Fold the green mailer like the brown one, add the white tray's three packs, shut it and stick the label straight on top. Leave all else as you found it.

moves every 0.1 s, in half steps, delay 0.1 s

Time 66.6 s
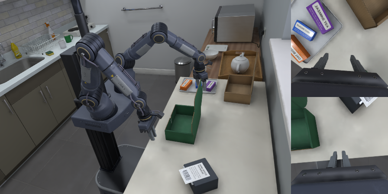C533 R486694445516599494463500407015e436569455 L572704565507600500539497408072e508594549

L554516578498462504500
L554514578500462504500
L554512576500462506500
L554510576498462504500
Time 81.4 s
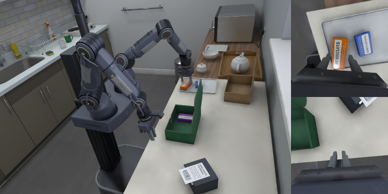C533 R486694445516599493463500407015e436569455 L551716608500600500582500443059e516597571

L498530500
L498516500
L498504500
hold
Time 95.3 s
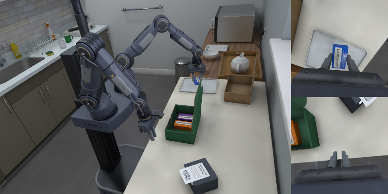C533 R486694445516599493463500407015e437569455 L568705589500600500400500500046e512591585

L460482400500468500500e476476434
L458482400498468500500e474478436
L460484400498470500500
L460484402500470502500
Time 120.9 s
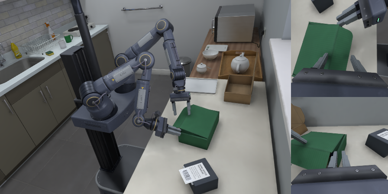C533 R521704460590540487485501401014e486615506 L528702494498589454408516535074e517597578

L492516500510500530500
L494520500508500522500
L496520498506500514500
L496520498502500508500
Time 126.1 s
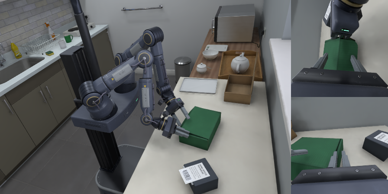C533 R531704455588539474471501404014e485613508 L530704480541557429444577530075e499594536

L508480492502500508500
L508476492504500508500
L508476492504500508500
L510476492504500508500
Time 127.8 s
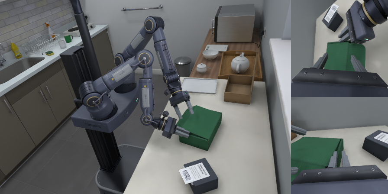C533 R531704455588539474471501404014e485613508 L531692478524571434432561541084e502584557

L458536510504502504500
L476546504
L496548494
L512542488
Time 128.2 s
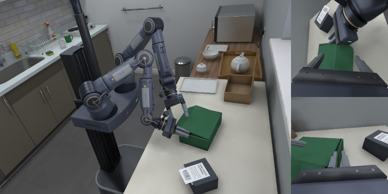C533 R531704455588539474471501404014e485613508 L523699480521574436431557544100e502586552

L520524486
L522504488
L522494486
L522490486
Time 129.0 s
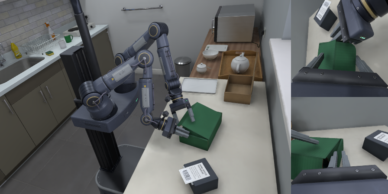C533 R531704455588539474471501404013e485613508 L531702475520574436430557544101e507592552

L520474486502500504500
L522474484504500506500
L528476480504498508500
L532482478504498508500
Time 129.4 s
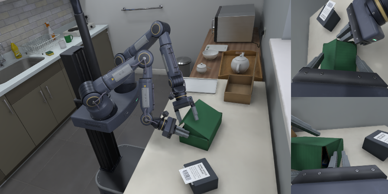C533 R531704455588539474471501404014e485613508 L535697472517576438429553545101e511594558

L536488476504500506500
L536494474502500506500
L526498482500500504500
L510498492
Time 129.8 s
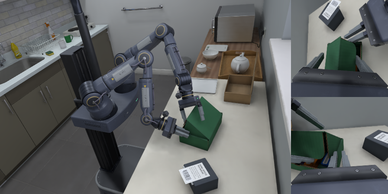C533 R531704455588539474471501404014e485613508 L542695468513579441425547547101e517600562

L484488508498500496500
L462476522496500492500
L450462528492500488500
L448456530492500488500
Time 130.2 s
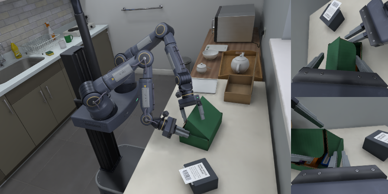C533 R531704455588539474471501404014e485613508 L540693469514578440426549546100e515597563

L456446526
L464440520
L480460510
L490484502
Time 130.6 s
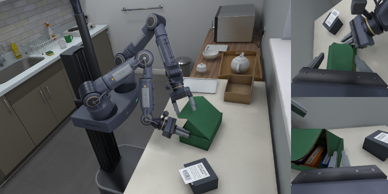C533 R531704455588539474471501404014e485613508 L531682475519575437429555544100e504583566

hold
hold
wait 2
L500500500
L500500498
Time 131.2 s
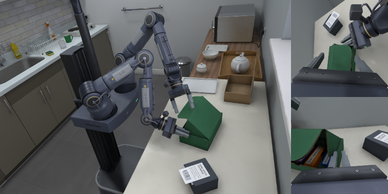C533 R531704455588539474471501404014e485613508 L530680475518575437429554544100e503582567

hold
hold
hold
L478496516500500498460
L462494528500500498460
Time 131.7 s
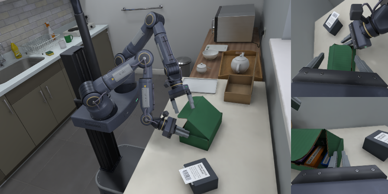C533 R531704455588539474471501404014e485613508 L530680475518575437429554544100e503582567

L484490512500500500460
L522492486
L534510478
L524526484500500500470
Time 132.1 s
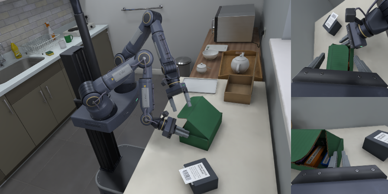C533 R531704455588539474471501404014e485613508 L528678477519575437429555544088e502580568

L516532488
L514534490
L514536492
L516534490
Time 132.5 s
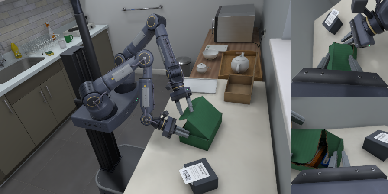C533 R531704455588539474471501404014e485613508 L533685474518576437429554545058e506586565

L516534490
L516532490
L510518494
L506506496
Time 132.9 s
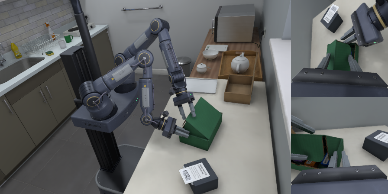C533 R531704455588539474471501404014e485613508 L536692472518576437429554545058e510591561

hold
hold
L504512498
L506526496
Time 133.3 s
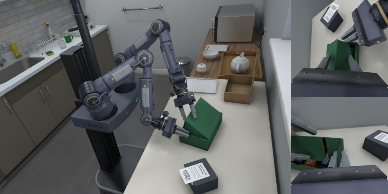C533 R531704455588539474471501404014e485613508 L537693472518575437429554545058e511592561

L502532498
L498530500500500500500
L494526502504500508500
L494520502508500514500
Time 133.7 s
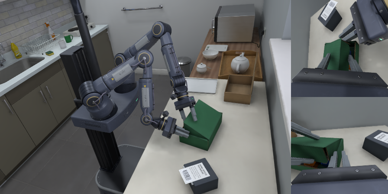C533 R531704455588539474471501404014e485613508 L537698472518576437429554545058e512595558

L496514502508500512500
hold
hold
hold
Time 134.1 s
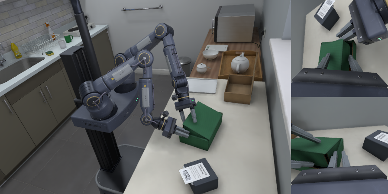C533 R531704455588539474471501404014e485613508 L536700472513579439426548547059e515599561

hold
L496508502510498514515
L492508504520498528500
L492508504524500536500
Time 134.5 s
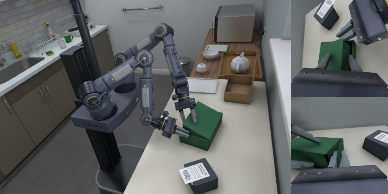C533 R531704455588539474471501404014e485613508 L536700472511580441424545547060e516600562

L492508504522500536500
L492512504522500536500
L492512502520500534500
L492518502520500532500
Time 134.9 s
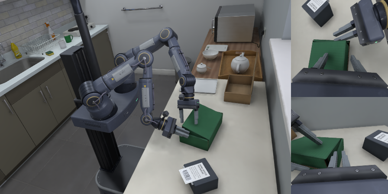C533 R531704455588539474471501404014e485613508 L535701473491588454416518552074e522608564

L492528502518500528500
L492536502514502522500
L494542502510502516500
L498520496
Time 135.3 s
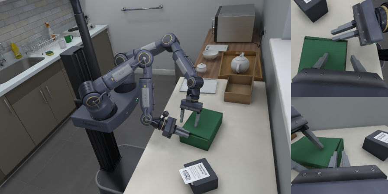C533 R531704455588539474471501404014e485613508 L534705474474590464415497553074e524617560

L498516498
L498518498
L498518500504500502500
hold
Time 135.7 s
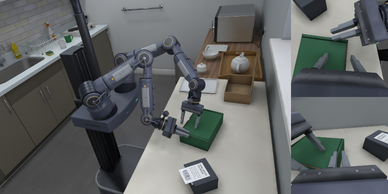C533 R531704455588539474471501404014e485613508 L534706474473589464415495553073e524619559

hold
R492486500500498508506 L498488500504500504460
R492454496496496508500 L498458500504500504460
R492442482488492502500 L498432498502500502460
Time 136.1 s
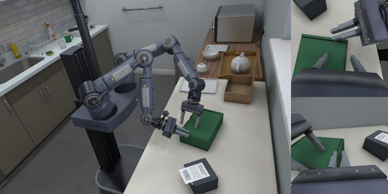C533 R531704455588541474472501404014e484612508 L534706474472590465415494553074e524618559

R484462472478488498500e502502500 L492428500500500500460
R482482460472486496500e518538496 L494454500500500500460
R484494454468484494500 L498484500500500500460
R482500452466482494500 L500498500500500500460
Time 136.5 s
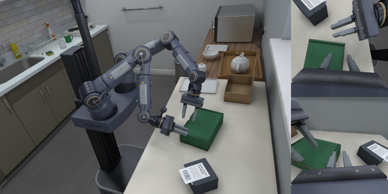C533 R529695450590537476479487403020e483609507 L534693474472590466415494553042e522611561

R482500452466480494500 L498498500500500500466
R482498456468482494500
R480498454468482494500
R482498454466482494500e520572464
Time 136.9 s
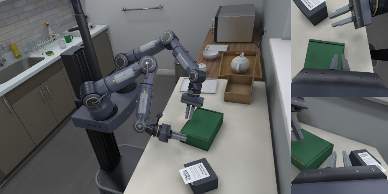C533 R525695439594528480491465407020e489622501 L534693474472590466415493553003e522611561

R482498454466482494500e516572460
R482496454466482492500e514568458
R480496454468482492500
R480496454468482494500
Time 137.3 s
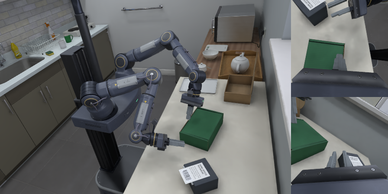C533 R522695430597520487501443418020e493636493 L534693474472590466415493553000e522611561

R482496456466484494500
R482496456466484494500
R482498456468482494500
R480500454468482494500
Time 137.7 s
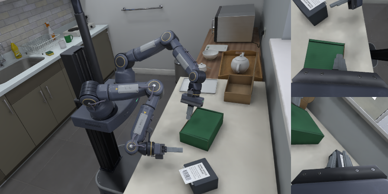C533 R518694420599514496508425435020e493648482 L534693473472590466415493553000e522611561

R480502454466482494500e488500414
R480504456466482494500e480444382
R482502458468482494500e470432378
R480504456466482494500e466458396
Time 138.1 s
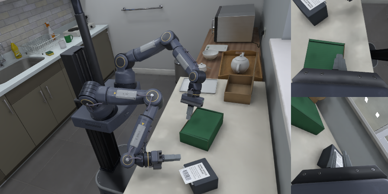C533 R515695410599510506512411456020e490648464 L534693473472590466415493553000e522611561

R480508456466482494500e462482414 Le502504498
R480510456466482494500e460496422
R482510458466482496500e464504436
R480510458466482496500e464514444
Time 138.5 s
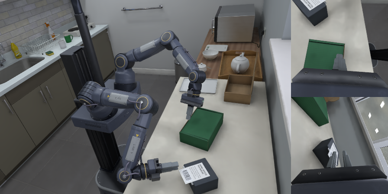C533 R511697401598508517512403480020e482642444 L534693473472590466415493553000e522611561

R482510462470484496500e466514452
R486508476480490496500
R494500492
hold
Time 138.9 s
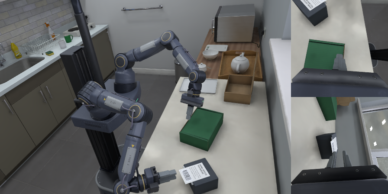C533 R507699393596510526510400502020e475644434 L534693473472590466415493553000e522611561

hold
R500498502
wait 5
R498498504 L500498504
L500498506
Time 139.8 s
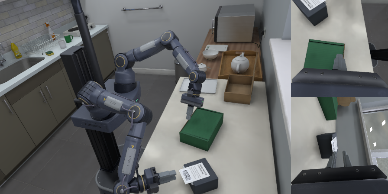C533 R507699393596510526510401503020e475645434 L534693473472590466415493553000e522611561

hold
hold
L498498502
R500502502
R512522506e494498494
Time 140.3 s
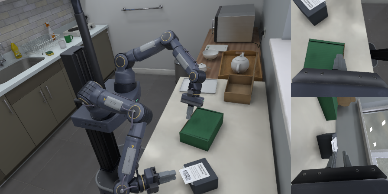C533 R507699393596510526510401503020e475645434 L534693474472590466415493553000e522611561

R526542510500502500500e488502484
R532536510e490496488
R530520510e492490490
R530502510e496480494
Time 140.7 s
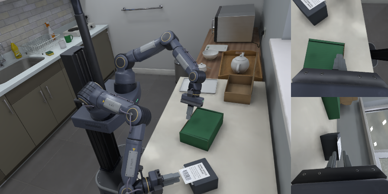C533 R512706394596510525510400502020e473645432 L534693474472590466415493553000e522612561

R528500510e500488500
R518498508
R506498504
hold
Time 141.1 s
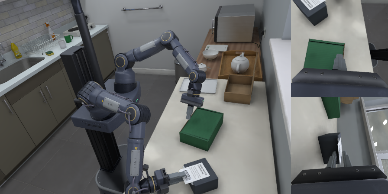C533 R518707396596510525510400503020e473642431 L534693474472590466415493553000e522611561

hold
hold
R498498502500500500480
hold
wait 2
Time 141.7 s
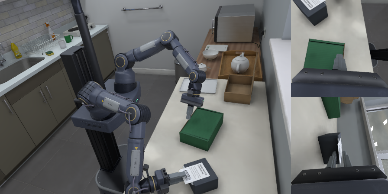C533 R518707396596510525510401502016e473642431 L534693474472590466415493553000e522611561

hold
hold
R498502502500500502500
hold
hold
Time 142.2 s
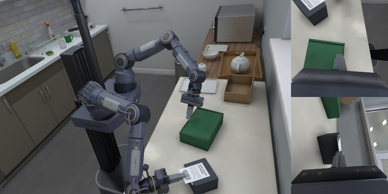C533 R518706396596509525509400503000e473642431 L534693474472590466415493553000e522611561

R492486500 L506500510504486504500
R484468498e492466492 L514500518508474506500
R472448496e478442480 L516498522508468508500
R468440494e470430478 L514500520508468508500
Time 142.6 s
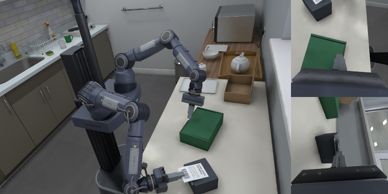C533 R516702395596510525510401502000e473639431 L536693476473590466410489542000e522610562

R470436498e464422480 L516502520510468508500
R476436506500502500500e462416486 L518500520510468508500
R494446536500508502500e478414510 L516500522510468508500
R516458564500512502500 L516500524510470508500
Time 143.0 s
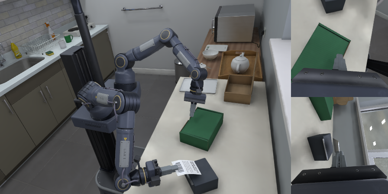C533 R510689395597510523510401502000e465622427 L540694480476591466404481518000e521608563

R530462584500516502500 L516500522508470508500
R532466588500518502500 L518500522508468508500
R534464590500518502500 L516500522510468508500
R534464590500518502500 L514500520510470508500
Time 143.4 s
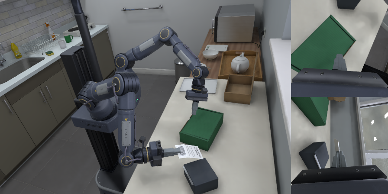C533 R516682412599512511512401501000e467606437 L544694484478592467403475494000e520606564

R532466588500518502500e508442574 L508500512506482504500
R532466588500518502500e506446578
R534466588500518502500
R532466588500520502500
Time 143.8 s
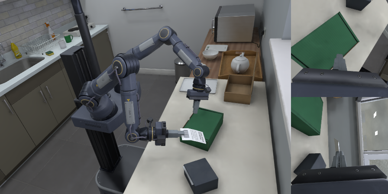C533 R524675431599514498514401499000e468593452 L545694486479592468406472482000e520605564

R530466588500520502500
R528468584500518502500
R518478552502510502500
R506492518
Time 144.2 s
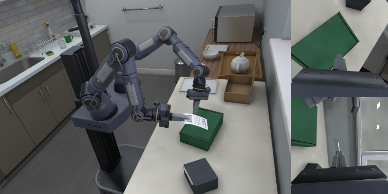C533 R530668448598515485515401497000e466583469 L545694486479592468405472483000e520605564

R498498500500502500500
hold
hold
hold
